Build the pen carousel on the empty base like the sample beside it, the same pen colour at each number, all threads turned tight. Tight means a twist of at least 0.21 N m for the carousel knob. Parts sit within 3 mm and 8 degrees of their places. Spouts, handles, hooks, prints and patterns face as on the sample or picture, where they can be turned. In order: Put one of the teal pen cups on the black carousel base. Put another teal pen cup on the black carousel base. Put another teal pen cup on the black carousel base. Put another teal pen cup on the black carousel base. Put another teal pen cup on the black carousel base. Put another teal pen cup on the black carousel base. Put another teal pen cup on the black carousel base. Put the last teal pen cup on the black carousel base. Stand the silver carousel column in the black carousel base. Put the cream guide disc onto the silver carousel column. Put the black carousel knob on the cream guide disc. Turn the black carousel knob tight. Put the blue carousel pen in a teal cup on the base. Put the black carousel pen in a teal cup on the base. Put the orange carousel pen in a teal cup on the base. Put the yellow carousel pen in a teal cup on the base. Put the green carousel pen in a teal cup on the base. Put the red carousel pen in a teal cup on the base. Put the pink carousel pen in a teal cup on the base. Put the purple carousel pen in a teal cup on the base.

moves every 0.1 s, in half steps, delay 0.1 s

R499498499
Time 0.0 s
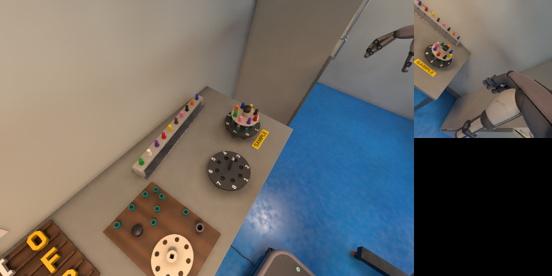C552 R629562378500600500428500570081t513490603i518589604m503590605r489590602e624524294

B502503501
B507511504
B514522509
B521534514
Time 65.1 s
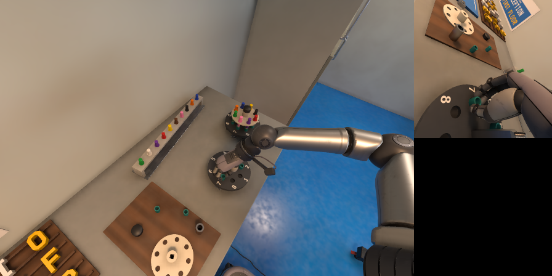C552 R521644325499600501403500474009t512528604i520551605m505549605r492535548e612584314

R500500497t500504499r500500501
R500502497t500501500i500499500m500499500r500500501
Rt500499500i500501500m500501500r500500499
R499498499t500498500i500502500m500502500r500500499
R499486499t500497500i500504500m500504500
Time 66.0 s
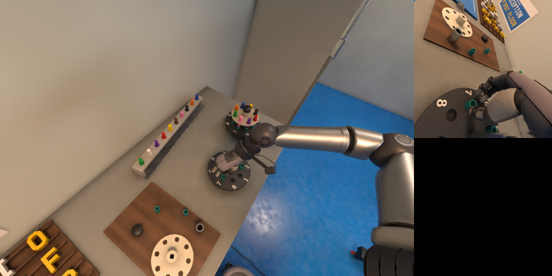C552 R518640323499600501404500472017t512524605i520554605m505554605r492534550e610583315

R386486443500480500500r500499505
R370492435499476499500i500501500
R364496431499474499500r500500502e354460522
R362500429500474500500e350476512
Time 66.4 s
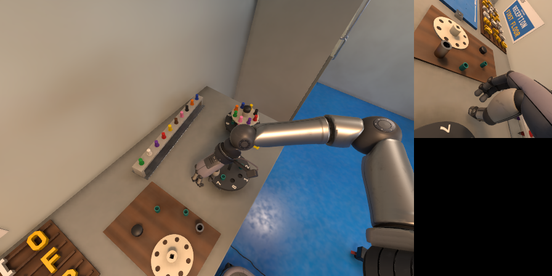C552 R500638315500600501408500461018t512524605i520555605m505554605r492534555e591574320

R364502428500474500500
R364506428499474501500
R369508431499476501500
R389514440499480501500
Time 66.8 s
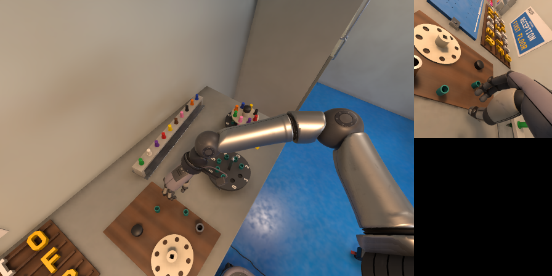C552 R479639305501600500414501449018t512524605i520555605m505554605r492534555e568573319

R417518452499484501500
R450514470
hold
R492502494501498501500
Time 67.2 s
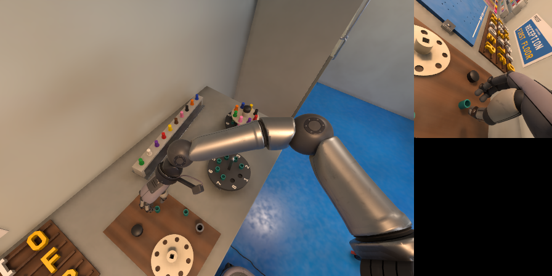C552 R468642299500600499418500443018t512524605i520555605m505554605r492534555e556575317

R499500496
hold
hold
R500510497t501495500i500504501m501504500
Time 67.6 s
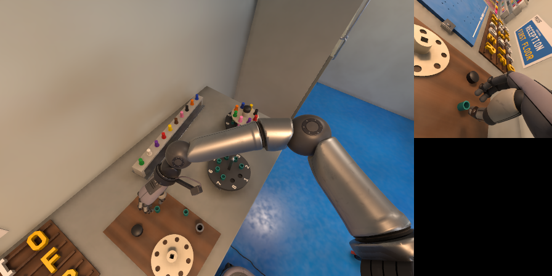C552 R468642299500600500418500443018t512524605i520555605m505554605r492534555e556575316

R501522499t501494500i500505501m501506500
R501534499i500504500
R501538499
R500534497
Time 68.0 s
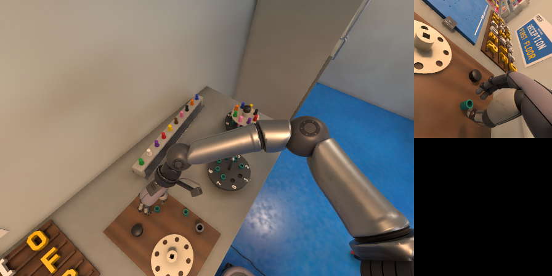C552 R468647299500600500418500443029t513519605i520560605m506560605r492534555e555577316

R500526497
R500516497
hold
hold
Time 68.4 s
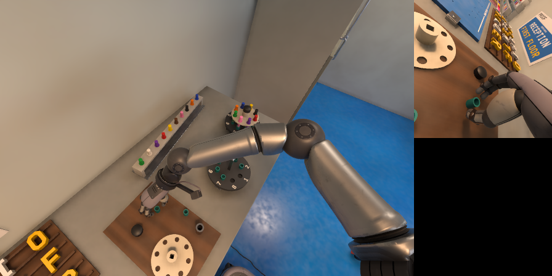C552 R468650299500600500418500443029t513519605i520560605m506560605r492534555e555579316

hold
hold
R500500497t500506500i500496500m500495500
R500502497
Rt500506500i500496500m500495500
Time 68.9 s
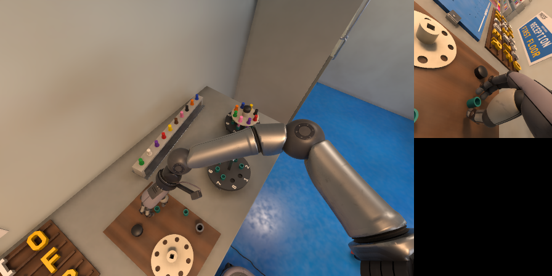C552 R468650299500600500418500443022t513522605i520557605m506557605r492534555e555579316

Rt500505500i500496500m500495500
Rt500504500i500496500m500495500
Rt500504500i500495500m500495500
Rt500505500i500495500m500495500
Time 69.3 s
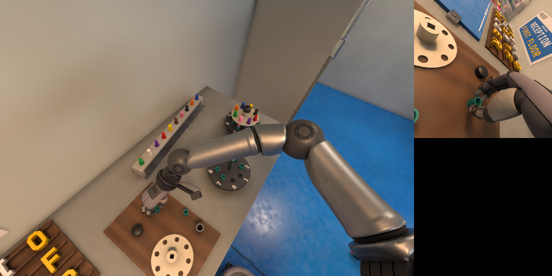C552 R468650299500600500418500443012t513527605i520552605m506552606r492534555e555579316

R501496499t499500500i500495500m499500500
R504486499
R516474502t500506498i499499499m500496498e520490506
R544466508t501511497i499498499m500494498r500500498e550486516
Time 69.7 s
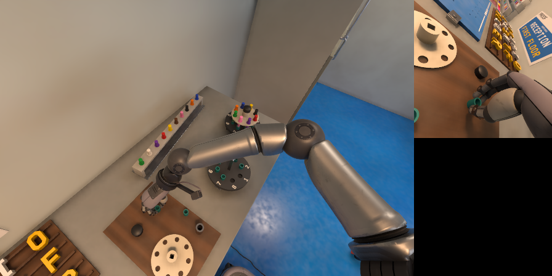C552 R469648299500600500418500443010t512527605i520549605m505550605r492534555e555578317

R580464515t502508498i499500499m500496499
R614464525i499498499r500500497
R638468530t501507498m500496498
R650472532t500508498i500496499m500495498r500500498
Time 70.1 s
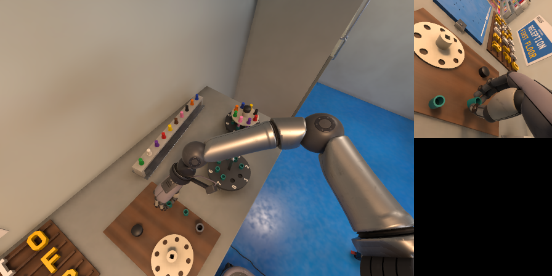C552 R483644303500600500418500443009t513529605i520550605m505551606r492534552e571576320

R656476532r500500498
R656478532t501509497r500500498
R657480533r500500498
R654480539m499495498r500501498
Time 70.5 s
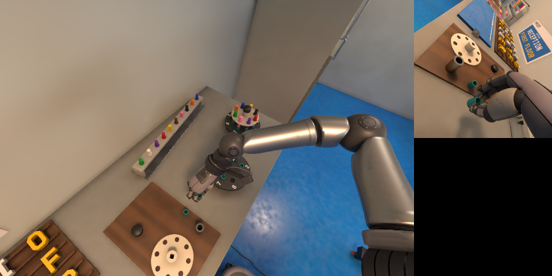C552 R507640308499600500418500443008t513529604i521550605m505550606r492534550e596577319

R651484547i499496499r500501498
R641490562
R625496577
R591502582r500501499
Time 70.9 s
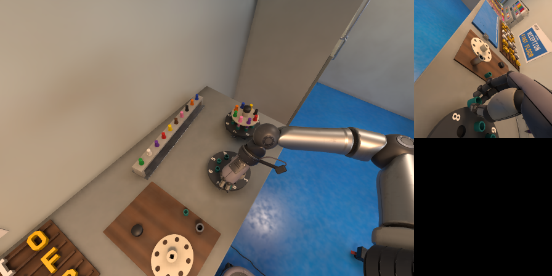C552 R529638317499600500418499443008t513530604i521550605m505550605r492535548e617586311

R557508578
R527506555
R510504531
hold
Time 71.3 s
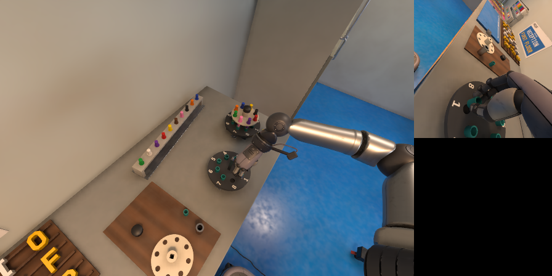C552 R536639327499600500418499443008t513530604i521550605m505550605r492536547e619588310

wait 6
R497500497
hold
hold
hold
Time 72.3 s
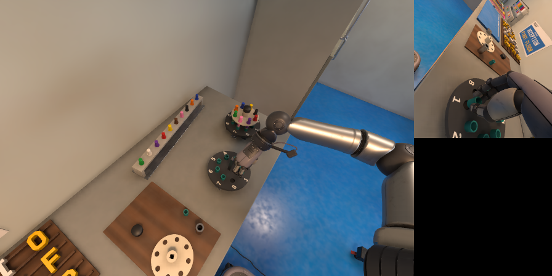C552 R536639327500600500418500443008t513530604i521550605m505550605r492536547e619588310

hold
R500504500498500504500
R500510500497500506500
R500514500496500507500t500507498i498495498
R500512500
